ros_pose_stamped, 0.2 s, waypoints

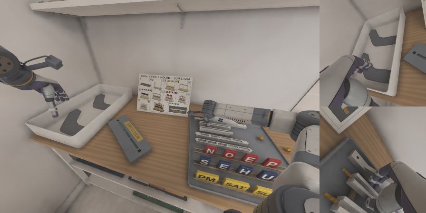R 501 -532 37, -19 -27 -94, 81 -59 1, 18, tips 15 31 124, 23 63 125, 6 63 125, -10 40 60, -21 40 55. L 592 201 310, 0 0 -100, -100 0 0, 96, tips 15 12 123, 21 -106 124, 4 -106 125, -13 -107 122, -28 -104 102. Base. Head -22 35. Camera 132 -32 545, 76 -30 -57, -37 -93 0
right_pose: {position: {x: 0.5013, y: -0.5316, z: 0.0367}, orientation: {x: 0.879, y: 0.446, z: -0.150, w: 0.080}}
right_gripper: {position: 0.0176}
right_thumb: {thumb_x: 0.0148, thumb_y: 0.0307, thumb_z: 0.1243}
right_index: {index_x: 0.0235, index_y: 0.0632, index_z: 0.1254}
right_middle: {middle_x: 0.0064, middle_y: 0.0634, middle_z: 0.1251}
right_ring: {ring_x: -0.0095, ring_y: 0.0399, ring_z: 0.0600}
right_little: {little_x: -0.0210, little_y: 0.0398, little_z: 0.0545}
left_pose: {position: {x: 0.5920, y: 0.2005, z: 0.3103}, orientation: {x: 0.707, y: -0.707, z: 0.000, w: 0.000}}
left_gripper: {position: 0.0960}
left_thumb: {thumb_x: 0.0151, thumb_y: 0.0120, thumb_z: 0.1231}
left_index: {index_x: 0.0211, index_y: -0.1057, index_z: 0.1242}
left_middle: {middle_x: 0.0040, middle_y: -0.1062, middle_z: 0.1253}
left_ring: {ring_x: -0.0125, ring_y: -0.1069, ring_z: 0.1215}
left_little: {little_x: -0.0281, little_y: -0.1044, little_z: 0.1022}
base: {forward: 0.0000, left: 0.0000, turn_left: 0.000}
head: {pan: -0.377, tilt: 0.612}

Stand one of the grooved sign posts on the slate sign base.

right_pose: {position: {x: 0.5013, y: -0.5316, z: 0.0388}, orientation: {x: 0.879, y: 0.446, z: -0.150, w: 0.080}}
right_gripper: {position: 0.0029}
right_thumb: {thumb_x: 0.0165, thumb_y: 0.0432, thumb_z: 0.1206}
right_index: {index_x: 0.0227, index_y: 0.0580, index_z: 0.1239}
right_middle: {middle_x: 0.0060, middle_y: 0.0589, middle_z: 0.1233}
right_ring: {ring_x: -0.0095, ring_y: 0.0410, ring_z: 0.0574}
right_little: {little_x: -0.0208, little_y: 0.0398, little_z: 0.0528}
left_pose: {position: {x: 0.5920, y: 0.2006, z: 0.3105}, orientation: {x: 0.708, y: -0.707, z: 0.000, w: 0.000}}
